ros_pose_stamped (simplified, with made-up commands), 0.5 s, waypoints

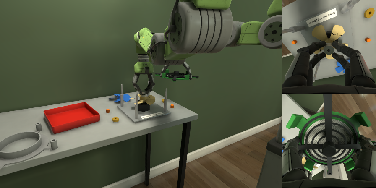R 556 -225 969, 0 0 -100, -76 -65 0, 126, tips 18 -81 142, 18 81 142, -18 82 142, -18 -81 141. L 532 22 929, 0 0 -100, 42 91 0, 16, tips 18 16 147, 18 -16 147, -18 -16 147, -18 16 147. Base. Camera -171 515 1205, 78 -53 -32, -56 -83 2
right_pose: {position: {x: 0.5558, y: -0.2250, z: 0.9694}, orientation: {x: -0.909, y: 0.417, z: 0.000, w: 0.001}}
right_gripper: {position: 0.1261}
right_thumb: {thumb_x: 0.0182, thumb_y: -0.0806, thumb_z: 0.1422}
right_index: {index_x: 0.0184, index_y: 0.0814, index_z: 0.1421}
right_middle: {middle_x: -0.0184, middle_y: 0.0819, middle_z: 0.1417}
right_ring: {ring_x: -0.0184, ring_y: -0.0815, ring_z: 0.1414}
left_pose: {position: {x: 0.5320, y: 0.0225, z: 0.9292}, orientation: {x: -0.217, y: -0.976, z: 0.002, w: 0.000}}
left_gripper: {position: 0.0156}
left_thumb: {thumb_x: 0.0182, thumb_y: 0.0156, thumb_z: 0.1466}
left_index: {index_x: 0.0184, index_y: -0.0160, index_z: 0.1466}
left_middle: {middle_x: -0.0184, middle_y: -0.0162, middle_z: 0.1467}
left_ring: {ring_x: -0.0184, ring_y: 0.0161, ring_z: 0.1465}
base: {forward: 0.0000, left: 0.0000, turn_left: 0.000}

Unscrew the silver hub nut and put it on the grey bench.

right_pose: {position: {x: 0.5556, y: -0.2250, z: 0.9700}, orientation: {x: -0.909, y: 0.417, z: 0.000, w: 0.001}}
right_thumb: {thumb_x: 0.0169, thumb_y: -0.0616, thumb_z: 0.1482}
right_index: {index_x: 0.0194, index_y: 0.0554, index_z: 0.1501}
right_middle: {middle_x: -0.0174, middle_y: 0.0582, middle_z: 0.1499}
right_ring: {ring_x: -0.0174, ring_y: -0.0595, ring_z: 0.1485}
left_pose: {position: {x: 0.5316, y: 0.0230, z: 0.9294}, orientation: {x: -0.688, y: -0.726, z: 0.001, w: 0.000}}
left_gripper: {position: 0.0083}
left_thumb: {thumb_x: 0.0182, thumb_y: 0.0111, thumb_z: 0.1466}
left_index: {index_x: 0.0184, index_y: -0.0115, index_z: 0.1466}
left_middle: {middle_x: -0.0184, middle_y: -0.0117, middle_z: 0.1467}
left_ring: {ring_x: -0.0184, ring_y: 0.0116, ring_z: 0.1465}
